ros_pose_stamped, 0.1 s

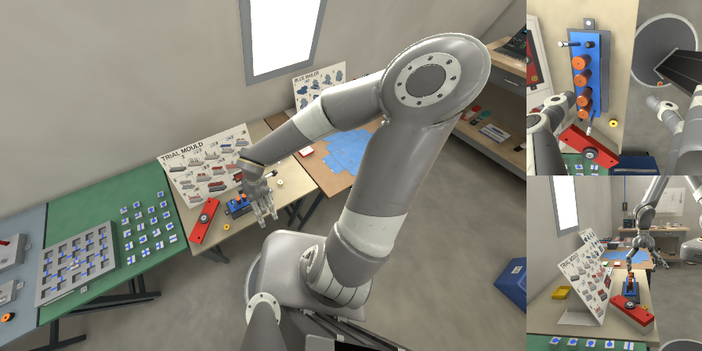R 308 255 151, 0 0 -100, -78 -63 0, 107, tips 0 -71 176, 30 119 162, 0 60 178, -30 124 157. Base. Camera 7 168 859, 51 9 -85, 17 -99 0
pose: {position: {x: 0.3080, y: 0.2547, z: 0.1507}, orientation: {x: 0.903, y: -0.430, z: -0.002, w: 0.001}}
gripper: {position: 0.1074}
thumb: {thumb_x: 0.0000, thumb_y: -0.0705, thumb_z: 0.1760}
index: {index_x: 0.0303, index_y: 0.1194, index_z: 0.1616}
middle: {middle_x: 0.0000, middle_y: 0.0602, middle_z: 0.1781}
ring: {ring_x: -0.0303, ring_y: 0.1243, ring_z: 0.1570}
base: {forward: 0.0000, left: 0.0000, turn_left: 0.000}

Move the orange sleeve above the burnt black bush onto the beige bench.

pose: {position: {x: 0.3124, y: 0.2647, z: 0.1476}, orientation: {x: 0.903, y: -0.430, z: -0.001, w: 0.000}}
gripper: {position: 0.0903}
thumb: {thumb_x: 0.0000, thumb_y: -0.0625, thumb_z: 0.1760}
index: {index_x: 0.0303, index_y: 0.1245, index_z: 0.1567}
middle: {middle_x: 0.0000, middle_y: 0.0482, middle_z: 0.1781}
ring: {ring_x: -0.0303, ring_y: 0.1247, ring_z: 0.1567}
